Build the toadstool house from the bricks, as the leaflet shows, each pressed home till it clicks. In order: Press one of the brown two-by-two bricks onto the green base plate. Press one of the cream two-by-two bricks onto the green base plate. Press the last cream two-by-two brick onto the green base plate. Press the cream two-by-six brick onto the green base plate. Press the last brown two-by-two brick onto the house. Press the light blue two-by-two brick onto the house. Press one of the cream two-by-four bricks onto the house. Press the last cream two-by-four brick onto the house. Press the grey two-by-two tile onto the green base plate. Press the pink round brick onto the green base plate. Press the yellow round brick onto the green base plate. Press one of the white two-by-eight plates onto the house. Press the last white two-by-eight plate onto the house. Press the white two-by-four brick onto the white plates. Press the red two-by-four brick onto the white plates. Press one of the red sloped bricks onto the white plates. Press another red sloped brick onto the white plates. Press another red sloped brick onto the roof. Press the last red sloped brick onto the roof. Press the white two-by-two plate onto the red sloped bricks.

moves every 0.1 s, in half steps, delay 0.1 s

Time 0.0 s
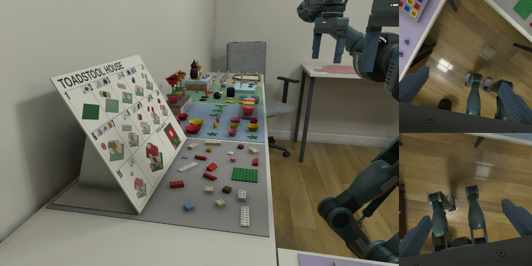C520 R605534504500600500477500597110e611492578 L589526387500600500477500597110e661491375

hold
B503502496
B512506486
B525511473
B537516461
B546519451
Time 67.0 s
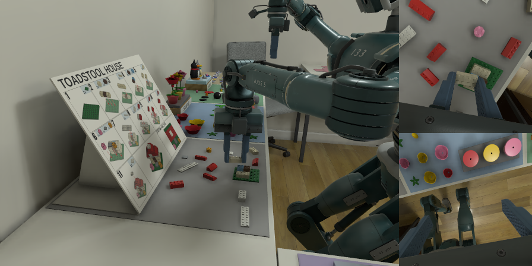C520 R568534530500600500518500598110e612500588 L527587419499600501600501494031e565533352

L514506482498522501500
hold
hold
hold
L498508501501500498500
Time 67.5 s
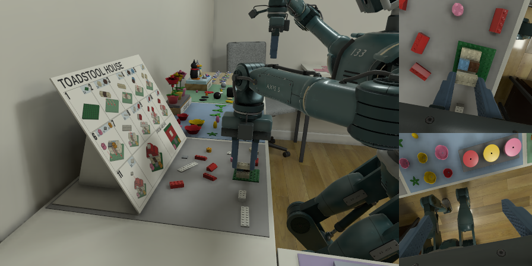C520 R568534530500600500518500598110e612500588 L529588416499600501598501481031e567533350

L498518501501500496500
L499518502
L499510504
L501506502
hold
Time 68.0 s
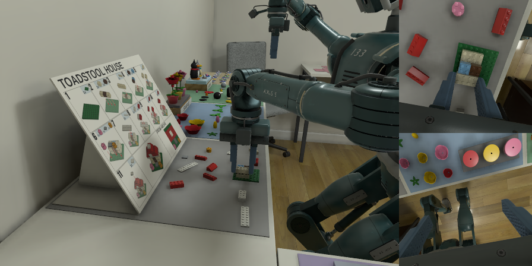C520 R568534530500600500518500598110e612500588 L529591416501600501598499481031e566535351

L504504499
L506502500
L502504501
L494504502
L494510502
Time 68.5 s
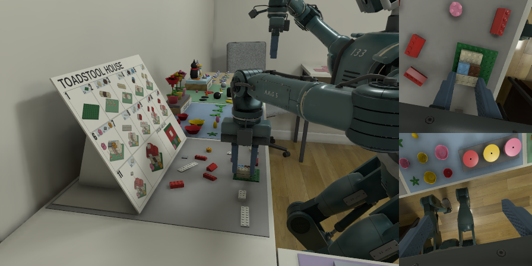C520 R568534530500600500518500598110e612500588 L530591416501600501598499481031e566535350

L498516501502500499500
L498522501504500501500
L498528501504500499500
L498528501498500501500
L498526501490498503500
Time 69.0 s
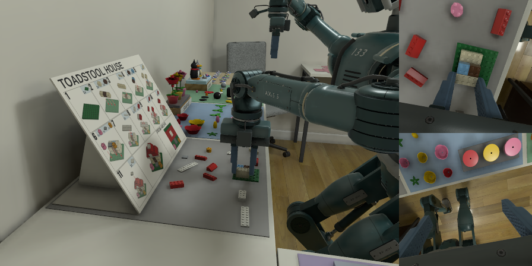C520 R568534530499600500518500598110e612500588 L529592416501600503598499481031e567535350

hold
L498526501496500501500
hold
hold
L498514501
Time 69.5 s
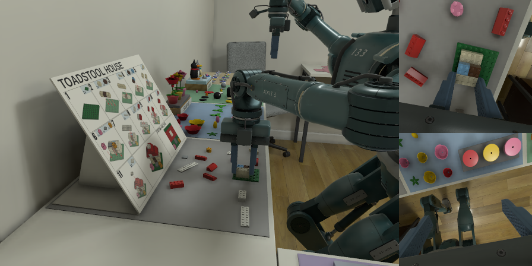C520 R568534530499600500518500598110e612500588 L529592416500600498598499481031e565535351

L498504501500500500510
L498502501500500500506
hold
L500498500
L500496500
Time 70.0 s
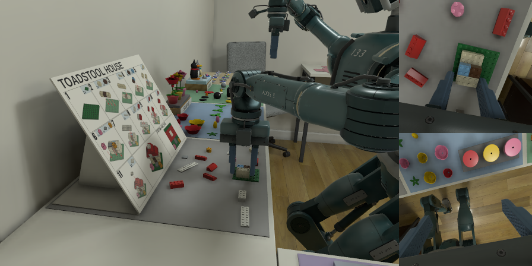C520 R568534530500600500518500598110e612500588 L529592416500600498598499481037e565535351

L500484500
L501472502500502500504
L504474515500514500500
L511482530500528500500e483484515
L516492541500536500500e475488523
